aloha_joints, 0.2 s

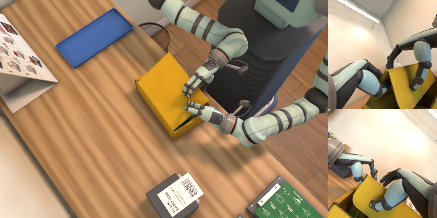R joints 68 18 -85 112 33 -131 153, 452 57 128, 65 13 -75, 76 -10 64, 50, tips 13 8 104, 18 71 105, 3 71 105. L joints 18 20 -9 97 118 -53 -32, 488 76 123, 16 -87 -47, -59 30 -75, 3, tips 13 -26 103, 18 -40 105, 3 -44 101. Torso joints 285. Base. Camera 790 320 979, -25 -31 -92, -76 65 -1
[0.306, 0.347, -0.158, 1.687, 2.058, -0.923, -0.560, 0.04, 0.013, -0.026, 0.103, 0.018, -0.040, 0.105, 0.003, -0.044, 0.101, 1.184, 0.318, -1.480, 1.952, 0.569, -2.293, 2.679, 0.62, 0.013, 0.008, 0.104, 0.018, 0.071, 0.105, 0.003, 0.071, 0.105, 0.285, 0.000, 0.000, 0.000]

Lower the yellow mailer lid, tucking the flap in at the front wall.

[0.297, 0.321, -0.137, 1.656, 2.117, -0.993, -0.673, 0.00, 0.014, -0.049, 0.093, 0.014, -0.016, 0.091, 0.003, -0.044, 0.101, 1.156, 0.323, -1.423, 1.951, 0.597, -2.236, 2.615, 0.44, 0.013, 0.015, 0.104, 0.018, 0.071, 0.105, 0.004, 0.070, 0.105, 0.285, 0.000, 0.000, 0.000]
